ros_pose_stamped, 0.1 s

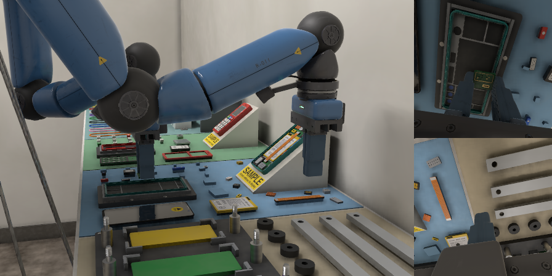R 569 -199 89, 0 0 -100, 0 -100 0, 0. L 303 25 40, 1 0 -100, -6 100 0, 29. Base. Camera 224 -891 314, 22 95 -22, 97 -23 0
right_pose: {position: {x: 0.5692, y: -0.1993, z: 0.0894}, orientation: {x: 1.000, y: 0.000, z: -0.001, w: 0.000}}
right_gripper: {position: 0.0000}
left_pose: {position: {x: 0.3032, y: 0.0254, z: 0.0398}, orientation: {x: -0.028, y: 1.000, z: 0.002, w: 0.003}}
left_gripper: {position: 0.0290}
base: {forward: 0.0000, left: 0.0000, turn_left: 0.000}

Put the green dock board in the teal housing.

right_pose: {position: {x: 0.5694, y: -0.1994, z: 0.0892}, orientation: {x: 1.000, y: 0.000, z: -0.001, w: 0.000}}
right_gripper: {position: 0.0001}
left_pose: {position: {x: 0.2640, y: 0.0080, z: 0.0381}, orientation: {x: -0.015, y: 1.000, z: 0.000, w: 0.001}}
left_gripper: {position: 0.0000}
